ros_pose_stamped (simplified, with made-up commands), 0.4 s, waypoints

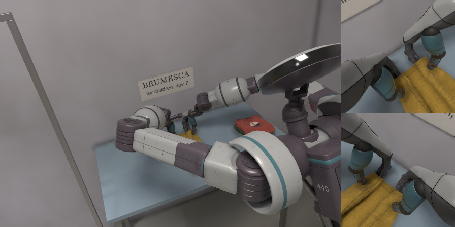R 881 28 24, -10 13 -99, 99 14 -8, 44, tips 21 26 153, 30 90 155, 6 90 154. L 888 142 24, -13 -10 -99, -95 30 9, 44, tips 21 -25 153, 30 -90 154, 6 -90 154. Base. Camera -385 609 1030, 80 -30 -53, -42 -90 -13
right_pose: {position: {x: 0.8814, y: 0.0282, z: 0.0244}, orientation: {x: -0.657, y: -0.749, z: -0.016, w: 0.079}}
right_gripper: {position: 0.0438}
right_thumb: {thumb_x: 0.0213, thumb_y: 0.0256, thumb_z: 0.1532}
right_index: {index_x: 0.0301, index_y: 0.0900, index_z: 0.1549}
right_middle: {middle_x: 0.0059, middle_y: 0.0898, middle_z: 0.1542}
left_pose: {position: {x: 0.8882, y: 0.1420, z: 0.0238}, orientation: {x: 0.592, y: -0.802, z: 0.003, w: 0.080}}
left_gripper: {position: 0.0443}
left_thumb: {thumb_x: 0.0212, thumb_y: -0.0252, thumb_z: 0.1532}
left_index: {index_x: 0.0298, index_y: -0.0901, index_z: 0.1542}
left_middle: {middle_x: 0.0059, middle_y: -0.0895, middle_z: 0.1536}
base: {forward: 0.0000, left: 0.0000, turn_left: 0.000}

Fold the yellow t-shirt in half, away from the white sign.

right_pose: {position: {x: 0.8807, y: 0.0281, z: 0.0235}, orientation: {x: -0.657, y: -0.749, z: -0.015, w: 0.080}}
right_gripper: {position: 0.0386}
right_thumb: {thumb_x: 0.0213, thumb_y: 0.0302, thumb_z: 0.1532}
right_index: {index_x: 0.0301, index_y: 0.0855, index_z: 0.1549}
right_middle: {middle_x: 0.0059, middle_y: 0.0873, middle_z: 0.1542}
left_pose: {position: {x: 0.8875, y: 0.1425, z: 0.0207}, orientation: {x: 0.592, y: -0.802, z: 0.002, w: 0.080}}
left_gripper: {position: 0.0415}
left_thumb: {thumb_x: 0.0212, thumb_y: -0.0287, thumb_z: 0.1532}
left_index: {index_x: 0.0298, index_y: -0.0881, index_z: 0.1542}
left_middle: {middle_x: 0.0059, middle_y: -0.0879, middle_z: 0.1547}
base: {forward: -0.0002, left: 0.0000, turn_left: 0.000}
